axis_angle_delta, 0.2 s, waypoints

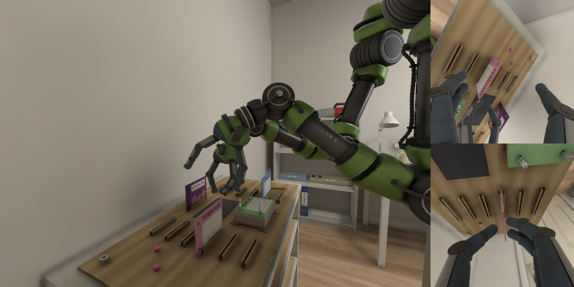R 520 206 147, 0 50 -87, -100 0 0, 14, tips 0 -16 146, 12 15 146, -12 15 146. L 482 308 224, 36 22 -91, 80 43 42, 117, tips 0 67 146, 12 -67 147, -12 -66 147. Base. Camera 241 731 357, 48 -87 -11, -88 -48 -3

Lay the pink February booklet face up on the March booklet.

right position: -0.2 0.6 -0.4; rotation: 0.93 -0.28 -0.25 0.3; gripper: 1.4; thumb: 0.0 0.0 0.0; index: 0.0 -0.1 0.0; middle: 0.0 -0.1 0.0
left position: 0.4 5.5 1.4; rotation: 0.25 -0.63 0.73 6.8; gripper: 11.6; thumb: 0.0 0.0 0.0; index: 0.0 0.0 0.0; middle: 0.0 0.0 0.0
base: 0.0 0.0 0.0
